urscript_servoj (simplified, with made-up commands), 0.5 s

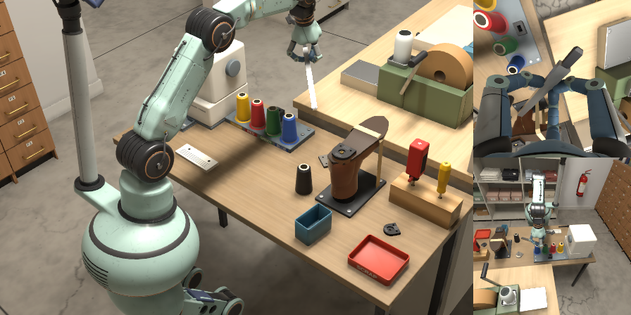R joints 5 30 59 2 71 41, 622 -46 1074, 17 0 -99, 69 -72 12, 10, tips 0 -21 132, 6 7 130, -7 7 130. Torso joints 230. Base. Camera -688 -1047 2025, 53 56 -63, 68 -73 -7
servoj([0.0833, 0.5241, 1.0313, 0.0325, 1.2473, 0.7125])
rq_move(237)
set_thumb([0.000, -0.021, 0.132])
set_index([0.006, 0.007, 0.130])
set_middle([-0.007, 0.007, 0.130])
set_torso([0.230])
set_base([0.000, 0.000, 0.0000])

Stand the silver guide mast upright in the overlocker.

servoj([0.0386, 0.3153, 1.3837, 0.0593, 0.8858, 1.0350])
rq_move(255)
set_thumb([0.000, -0.001, 0.117])
set_index([0.003, -0.010, 0.122])
set_middle([-0.005, -0.008, 0.122])
